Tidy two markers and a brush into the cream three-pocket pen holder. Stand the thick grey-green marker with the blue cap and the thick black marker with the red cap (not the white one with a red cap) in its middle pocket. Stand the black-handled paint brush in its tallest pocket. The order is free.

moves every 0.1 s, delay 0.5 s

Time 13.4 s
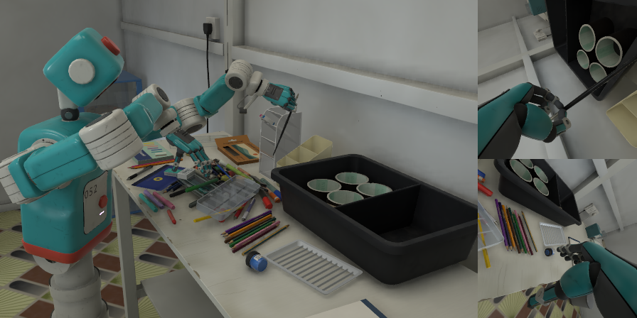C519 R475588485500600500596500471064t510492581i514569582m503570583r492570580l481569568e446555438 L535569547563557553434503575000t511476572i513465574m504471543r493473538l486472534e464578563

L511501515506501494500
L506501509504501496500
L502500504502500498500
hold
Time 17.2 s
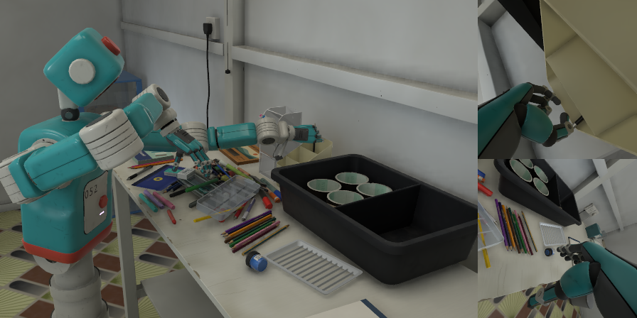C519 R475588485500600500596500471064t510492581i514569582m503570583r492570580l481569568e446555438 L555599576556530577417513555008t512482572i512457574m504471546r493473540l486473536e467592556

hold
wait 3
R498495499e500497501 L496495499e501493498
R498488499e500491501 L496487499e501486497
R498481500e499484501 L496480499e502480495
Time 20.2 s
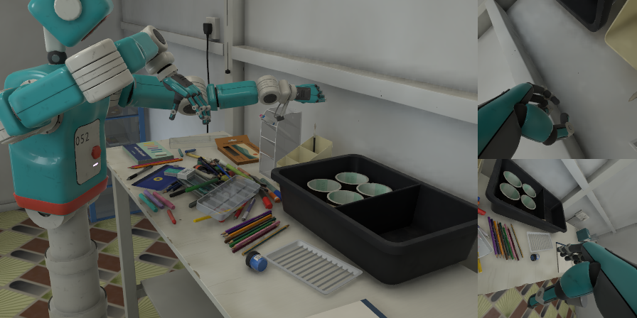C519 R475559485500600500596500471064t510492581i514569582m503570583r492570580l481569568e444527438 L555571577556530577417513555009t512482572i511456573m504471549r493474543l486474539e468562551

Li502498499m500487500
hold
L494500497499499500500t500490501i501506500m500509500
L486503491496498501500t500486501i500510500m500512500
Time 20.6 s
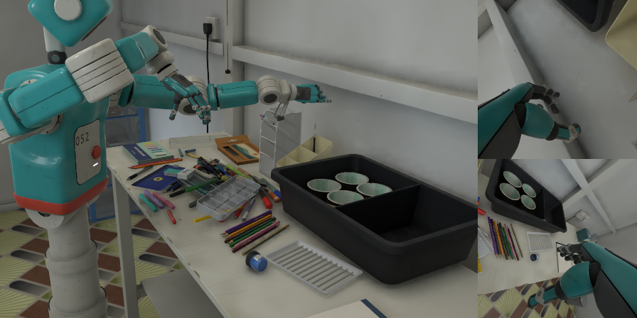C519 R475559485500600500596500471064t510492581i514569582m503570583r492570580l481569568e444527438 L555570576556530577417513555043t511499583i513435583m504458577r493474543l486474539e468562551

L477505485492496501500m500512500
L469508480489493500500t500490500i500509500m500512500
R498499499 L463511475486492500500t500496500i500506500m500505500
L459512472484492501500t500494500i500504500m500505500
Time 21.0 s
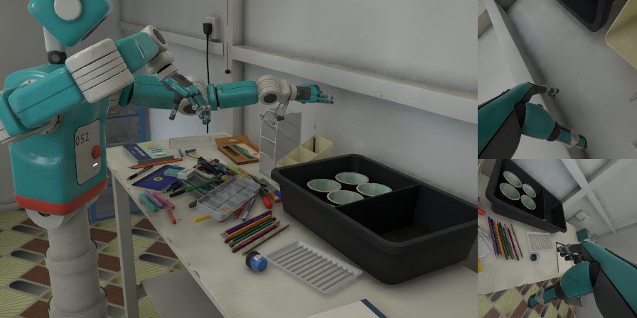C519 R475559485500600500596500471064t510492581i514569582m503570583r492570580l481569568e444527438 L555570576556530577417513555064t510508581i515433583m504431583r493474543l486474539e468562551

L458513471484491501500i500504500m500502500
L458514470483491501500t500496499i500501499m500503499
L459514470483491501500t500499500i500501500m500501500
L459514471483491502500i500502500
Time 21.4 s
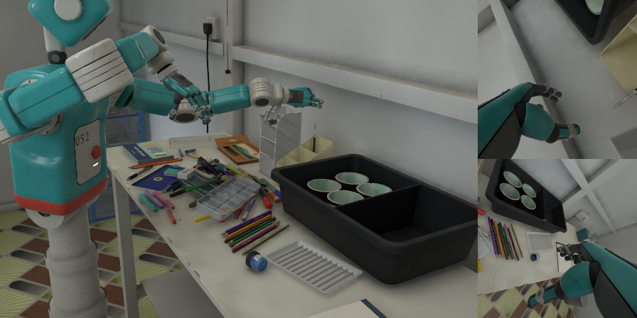C519 R475559485500600500596500471064t510492581i514569582m503570583r492570580l481569568e444527438 L545574570550541577413519546038t510493582i516444583m504446583r493474543l486474539e459573559

L459514472483491502500
L458514471483491502500
L460516471484490502500
L465520471484490501500
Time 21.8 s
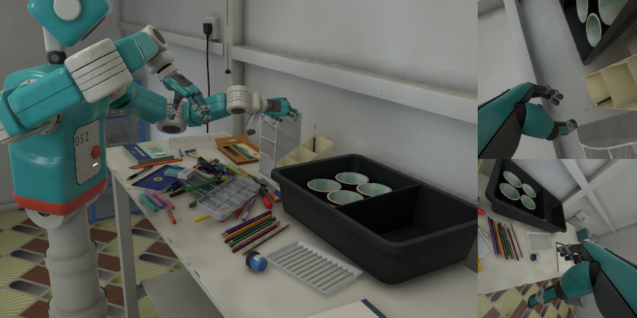C519 R475559485500600500596500471064t510492581i514569582m503570583r492570580l481569568e444527438 L530580559541558571409526531030t510488582i515448583m504449583r493474543l486474539e453579562

L473526471483491501500e489518482
L489535473485492501500
L503540477488494501500
L512539482492496501500
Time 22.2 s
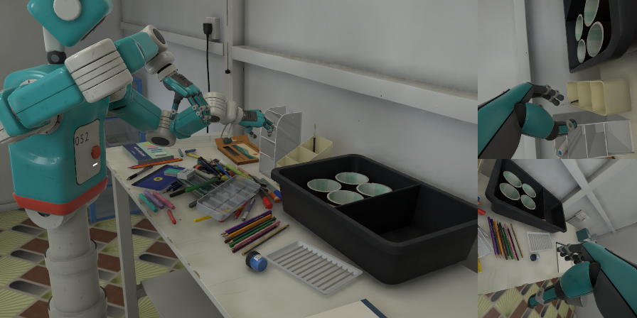C519 R475559485500600500596500471064t510492581i514569582m503570583r492570580l481569568e444527438 L512587546530575559405529511029t510488582i515450583m504450583r493474543l486474539e447587559

L515535488494497501500
L515529494
L512523497
L509515499
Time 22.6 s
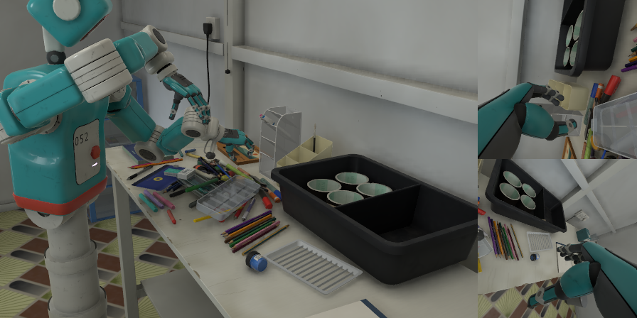C519 R475559485500600500596500471064t510492581i514569582m503570583r492570580l481569568e444527438 L502602532521589541405528489029t510488582i515450583m504450583r493474543l486474539e441597549

L506509500
L502504499
hold
hold
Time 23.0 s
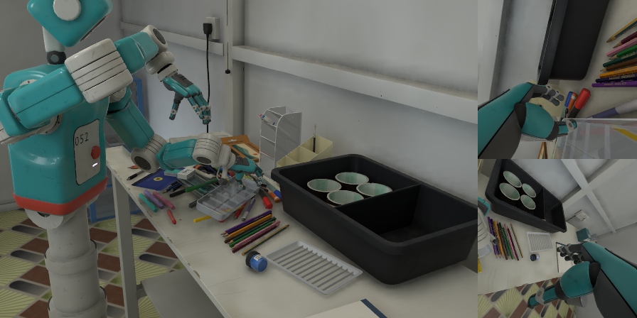C519 R475559485500600500596500471064t510492581i514569582m503570583r492570580l481569568e444527439 L508615528519592535405526483029t510488582i515450583m504450583r493474543l486474539e441598544

hold
hold
hold
L498498500
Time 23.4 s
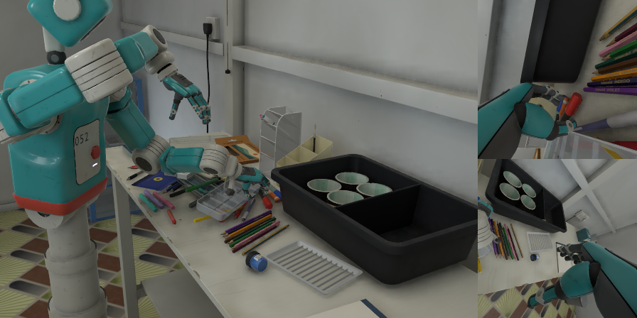C519 R475559485500600500596500471064t510492581i514569582m503570583r492570580l481569568e444527439 L512620528519592535405526484029t510488582i515450583m504450583r493474543l486474539e442598542

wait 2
L503504503
L508510506
L511512507499500499500
L510511506
L507509505
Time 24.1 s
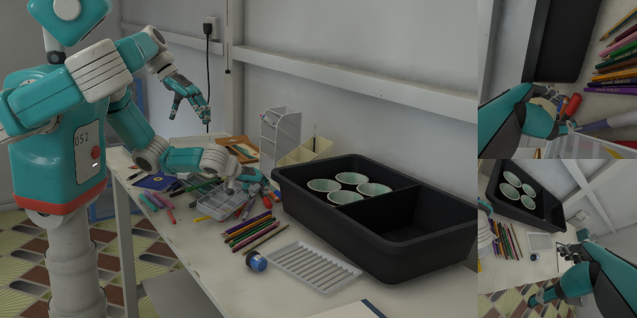C519 R475559485500600500596500471064t510492581i514569582m503570583r492570580l481569568e444527439 L511620528519592535405526484029t510488582i515450583m504450583r493474543l486474539e442598542

L505506504
L505504503
L504503502
hold
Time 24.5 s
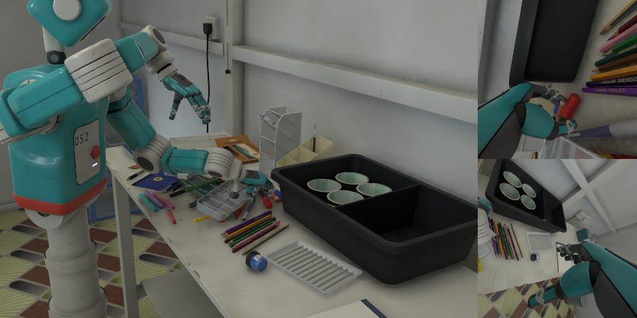C519 R475559485500600500596500471064t510492581i514569582m503570583r492570580l481569568e444527439 L515624530519592535405526484029t510488582i515450583m504450583r493474543l486474539e444598542

hold
L499499500
hold
hold
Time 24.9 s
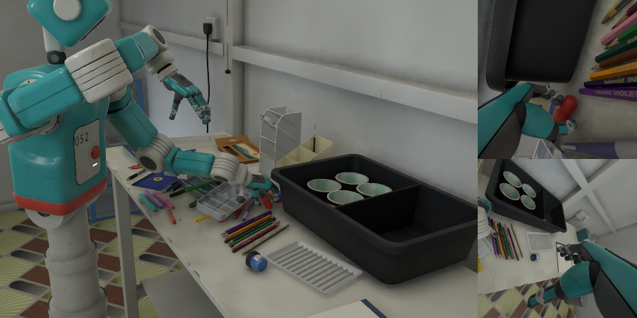C519 R475559485500600500596500471064t510492581i514569582m503570583r492570580l481569568e444527438 L518628532519592534405526483029t510488582i515450583m504450583r493474543l486474539e446597541

Lt500494500i500506500m500505500
L499500499
L499501499t500494500i500506500m500505500
L498500500501499501500t500494500i500506500m500505500
L498500500t500496500i500506500m500505500
L499500500500500500500t500500499i500501500m500505500
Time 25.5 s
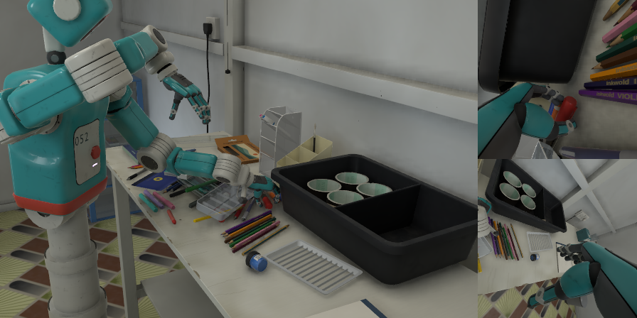C519 R475559485500600500596500471064t510492581i514569582m503570583r492570580l481569568e444527439 L519628532519592534405526483029t510488582i515450583m504450583r493474543l486474539e446597541

Lt501498499i500502499m500502500
Lt502489497i499506498m500503498
Lt502482495i499509497m500506497r500500499l500500499
Lt503478492i498511496m500508496r500500498l501500498
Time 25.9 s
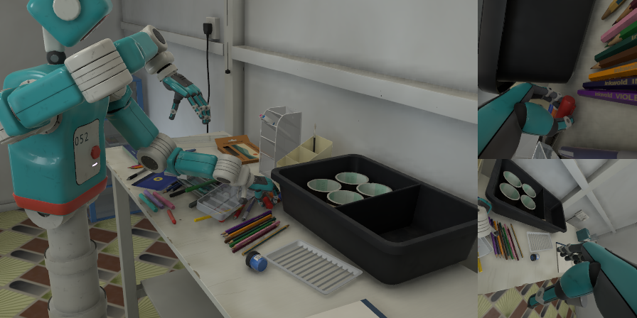C519 R475559485500600500596500471064t510492581i514569582m503570583r492570580l481569568e444527439 L519628532518592535405526483016t509483583i516457583m504456583r493474543l486474539e446597541

L498499499
L497497499498502499500t502483494i498510497m500507497r500500498
L495495498496504499500t501486496i499509497m499506498r500500498l500500498
L495494497496504499500
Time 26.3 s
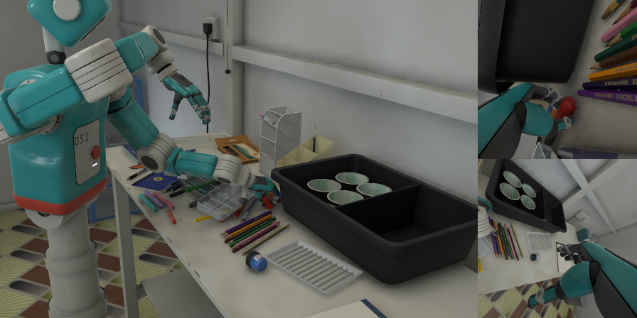C519 R475559485500600500596500471064t510492581i514569582m503570583r492570580l481569568e444527439 L519628532518592535405526483013t509482582i516459583m504458582r493474543l486474539e446597541

L495494497496504500500r500500498
L494494495496504500500i499508497l500500498
L494494491496505499500
L495495483497506499500
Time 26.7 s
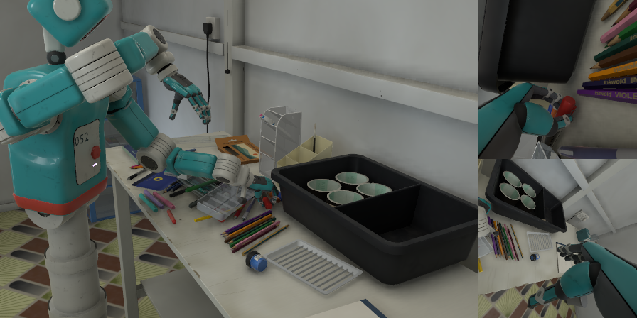C519 R475559485500600500596500471064t510492581i514569582m503570583r492570580l481569568e444527439 L519628532520593532405526484013t509481582i515459583m505458582r494474541l486474537e446597541

L495496476497507500500
L495496471497508500500
L495494471497508500500
L494489474495509500500t503484495m500505498r500499499l500499500
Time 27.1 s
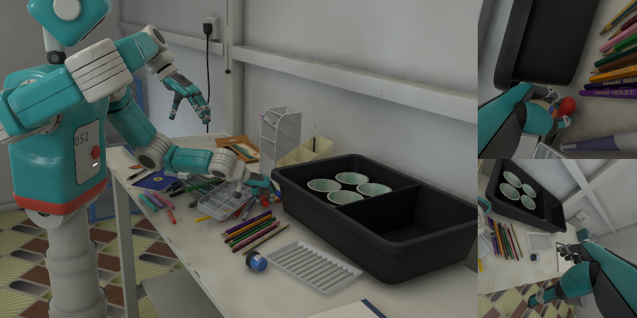C519 R475559485500600500596500471064t510492581i514569582m503570583r492570580l481569568e444527438 L517626530522594525404525489013t509481582i516459583m504458583r494474539l486474535e444597544

L492483478493511501500e504497504
L490472488490512501500
L488463497487511501500
L491463504485505498500
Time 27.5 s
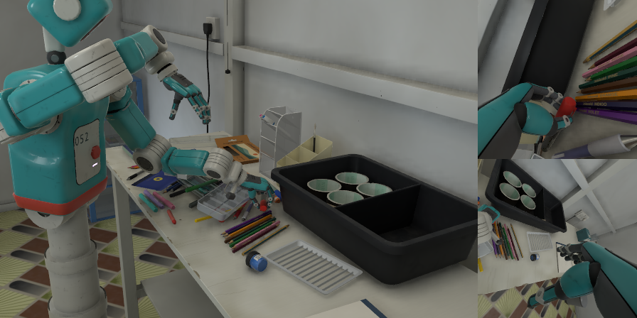C519 R475559485500600500596500471064t510492581i514569582m503570583r492570580l481569568e444527438 L515624520525595518403525498013t509481582i516459583m504458583r494474539l486474534e443598542

L495467508483496495500
L498473510483488493500
L501479510485484491500t503482493i498509497m500506497r500499499l500499500
L502482510486482491500t502485495i498508498m500505498
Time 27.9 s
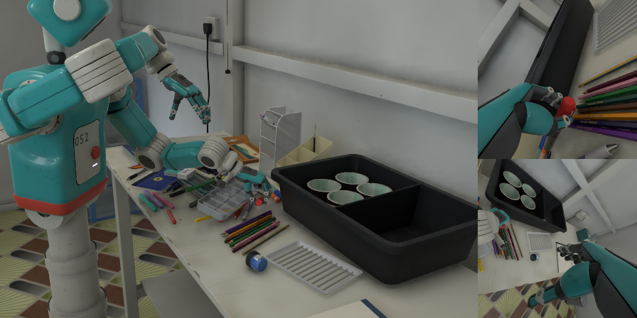C519 R475559485500600500596500471064t510492581i514569582m503570583r492570580l481569568e444527439 L512613512525597499404525512013t509481582i516459583m504458583r494473538l486473534e444596546

L502483511485481491500
L502483511485481491500
L502483511486481490500i499509497
L502483511486482490500
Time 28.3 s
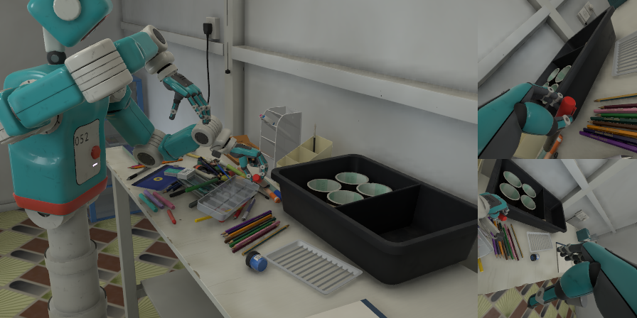C519 R475559485500600500596500471064t510492581i514569582m503570583r492570580l481569568e444527438 L511601516536591480407535491013t509481582i516459583m504458583r494473538l486473534e440597548

L502483510485482491500
L502482510485482491500e503502483
L502482510486481491500e507499491
L503483510486481491500e510497496
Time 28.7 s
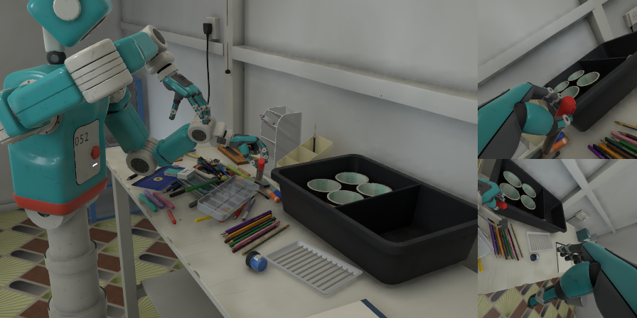C519 R475559485500600500596500471064t510492581i514569582m503570583r492570580l481569568e444527438 L513594520552581474417541462013t509481582i516458583m504458583r494472537l486472534e438600544

L503483511485482491500e512495498
L506484517485482490500e513494498
L511485524486482490500e515494495
L516488533487483492500e518492496
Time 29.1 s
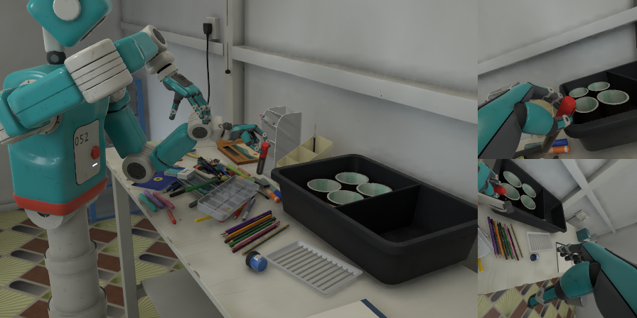C519 R475559485500600500596500471064t510492581i514569582m503570583r492570580l481569568e444527439 L515587525570567475438540432013t509481582i516459583m504458583r494472537l486472534e437602536

L521490541487484493500
L523492546489486493500
L523494546490487493500t503483494i498510496
L522495543491488494500t503482493m500507497
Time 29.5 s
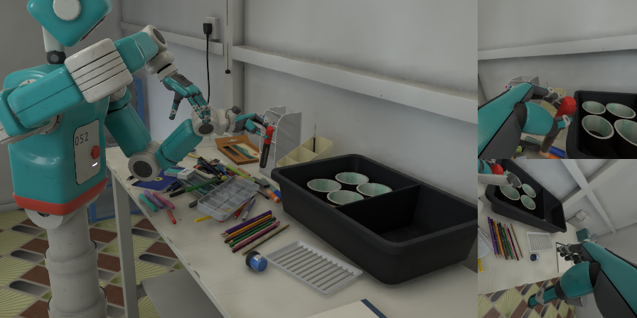C519 R475559485500600500596500471064t510492581i514569582m503570583r492570580l481569568e444527439 L519579533586549485468527409013t509481582i516459583m504458583r494472537l486472534e443600534

L520495538492490495500t504480492i498511496m500508497
L516495532494492496500
L512496526495493496500
L508497519496495497500t503486495i498509497m499505498
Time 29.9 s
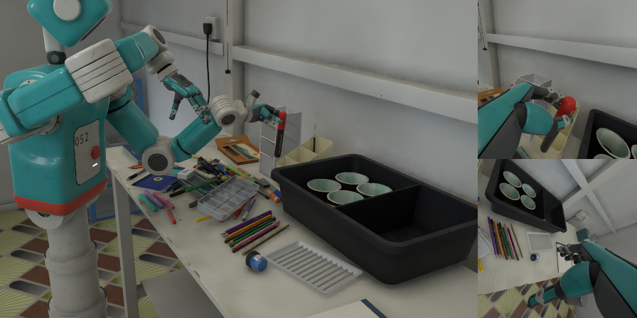C519 R475559485500600500596500471064t510492581i514569582m503570583r492570580l481569568e444527439 L528576550592539495489514402013t509481582i516459583m504458583r494472537l486472534e449596535

L505497512497496498500
L501498505
L499499501
hold
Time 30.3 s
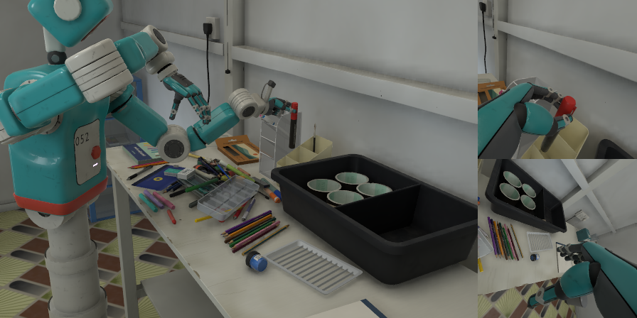C519 R475559485500600500596500471064t510492581i514569582m503570583r492570580l481569568e444527438 L537574566594533504503503400012t510480582i516459583m505458583r494472537l486472534e457589537

hold
hold
hold
hold
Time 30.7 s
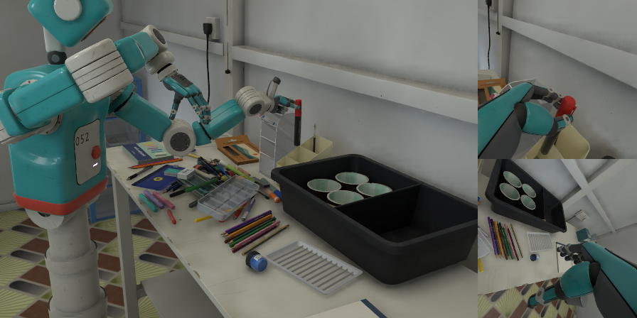C519 R475559485500600500596500471064t510492581i514569582m503570583r492570580l481569568e444527438 L540574571595531508508499400013t510481582i516459583m504458583r494472537l486472534e460586538

L497498499
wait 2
L498499499t501485496
hold
L498500499500498500500
L499501498501495501500
L500502496502491502500
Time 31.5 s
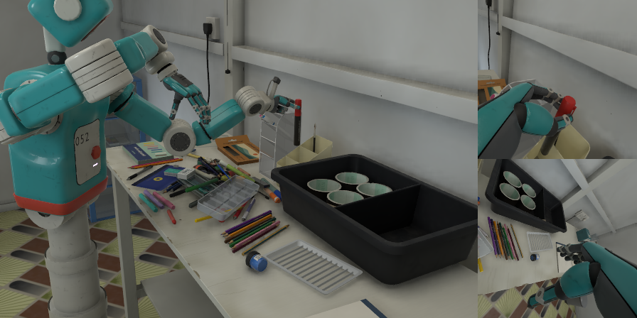C519 R475559485500600500596500471064t510492581i514569582m503570583r492570580l481569568e444527438 L540573571595531508508500400013t510481582i516459583m504458583r494472537l486472534e460586538

L500502495502487502500
L500508496502488501500
L499520497502491501500
L498529499
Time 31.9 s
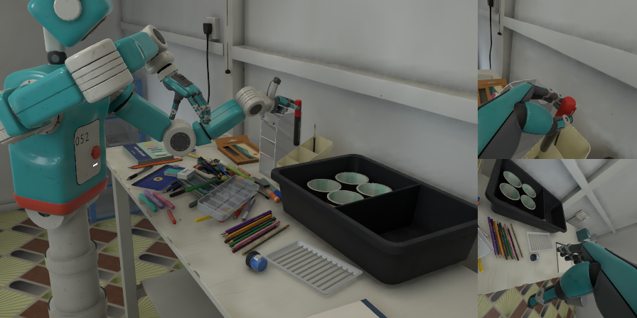C519 R475559485500600500596500471064t510492581i514569582m503570583r492570580l481569568e444527438 L540574571595531510510500401013t509481583i516459583m504458583r494472537l486472534e461585538

L498534499501498500500
L498535499500499500500t503485495
L497532499
L497526500
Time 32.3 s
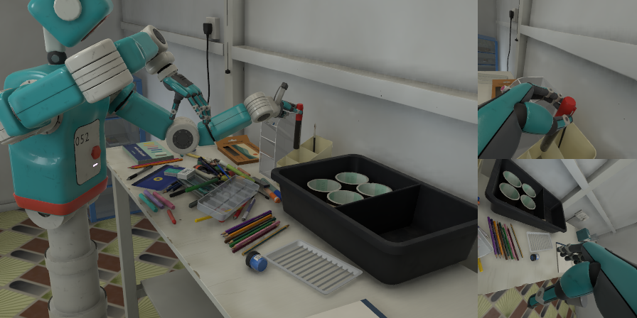C519 R475559484500600500596500471064t510492581i514569582m503570583r492570580l481569568e444527438 L541577570591533526526503404013t509481583i516459583m504458583r494472537l486472534e463583534

L497520500
L497514499
L497509499
L497505499
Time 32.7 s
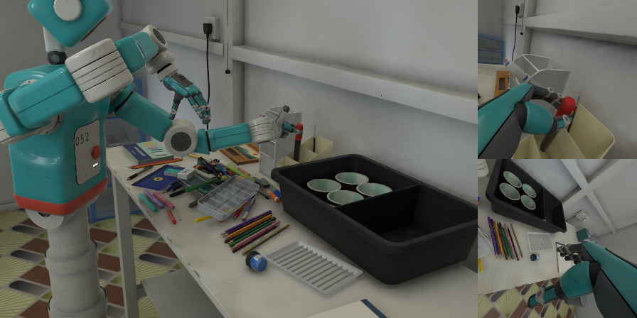C519 R475559485500600500596500471064t510492581i514569582m503570583r492570580l481569568e444527438 L541592570590533529529504404013t509481583i516459583m504458583r494472537l486472534e462584534

hold
hold
hold
hold
